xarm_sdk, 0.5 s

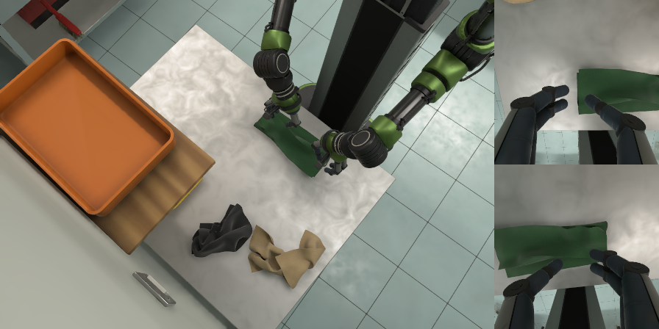R 273 -56 900, 7 0 -100, -4 -100 0, 39, tips 0 -29 146, 12 27 146, -12 27 146. L 301 134 911, 11 0 -99, -9 -100 -1, 23, tips 0 21 144, 12 -19 146, -12 -20 146. Base. Camera 729 210 2141, -21 -19 -96, -66 75 0
right.set_servo_cartesian([273.4, -55.6, 899.8, -179.8, -4.1, -2.2])
right.set_gripper_position(262)
right.move_thumb(0.0, -28.8, 145.9)
right.move_index(11.5, 27.1, 146.4)
right.move_middle(-11.5, 27.2, 146.4)
left.set_servo_cartesian([301.1, 133.8, 911.1, -179.5, -6.6, -5.4])
left.set_gripper_position(157)
left.move_thumb(0.0, 20.6, 144.2)
left.move_index(11.5, -19.4, 145.8)
left.move_middle(-11.5, -20.0, 145.6)
base.move(0.0, 0.0, 0.0)

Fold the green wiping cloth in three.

right.set_servo_cartesian([254.2, 9.3, 896.9, -180.1, -2.8, -0.8])
right.set_gripper_position(264)
right.move_thumb(0.0, -28.7, 146.0)
right.move_index(11.5, 27.5, 146.5)
right.move_middle(-11.5, 27.6, 146.5)
left.set_servo_cartesian([329.7, 178.8, 927.1, -178.5, -9.8, -8.2])
left.set_gripper_position(198)
left.move_thumb(0.0, 23.7, 145.1)
left.move_index(11.5, -22.7, 146.8)
left.move_middle(-11.5, -23.3, 146.6)
base.move(0.1, 0.0, 0.0)
